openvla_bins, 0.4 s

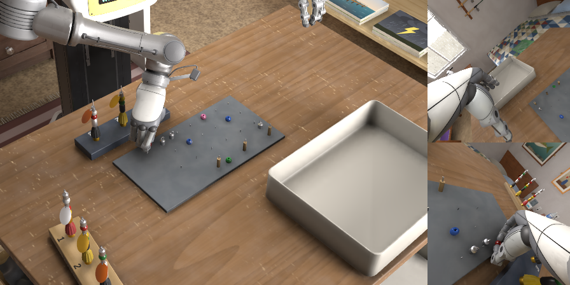R -157 5 1704, -16 72 68, -22 64 -73, 2, tips 18 38 122, 19 65 124, 7 47 80, -11 44 71. L 175 -305 1600, -5 72 69, -56 -59 58, 104, tips 9 10 133, 25 -112 135, 6 -113 135, -11 -113 131. Camera 1203, 5 -72 -69

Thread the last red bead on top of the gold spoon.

128 124 124 128 128 128 0 127 129 127 128 127 127 128 128 124 128 128 125 128 128 128 128 128 128 255 128 128 128 128 128 128 128 128 128 128 128 128
